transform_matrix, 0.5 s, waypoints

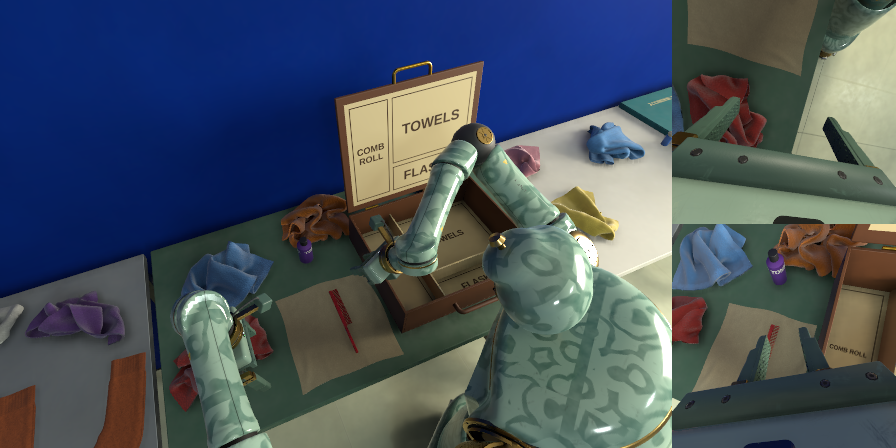R 521 -40 160, 64 -9 -76, -14 -99 0, 39. L 580 276 176, -16 -16 -97, -82 57 4, 110. Base. Camera 252 423 924, 39 -53 -75, -84 -55 -5
right matrix: 0.756 -0.140 0.639 0.521 -0.108 -0.990 -0.089 -0.040 0.645 -0.002 -0.764 0.160; gripper: 0.039
left matrix: -0.547 -0.821 -0.162 0.580 -0.806 0.569 -0.165 0.276 0.227 0.041 -0.973 0.176; gripper: 0.110
base: 0.000 0.000 0.000

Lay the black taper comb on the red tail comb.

right matrix: 0.712 0.356 0.604 0.489 0.274 -0.934 0.228 -0.206 0.646 0.003 -0.763 0.184
left matrix: -0.547 -0.821 -0.162 0.579 -0.806 0.569 -0.164 0.276 0.227 0.041 -0.973 0.176
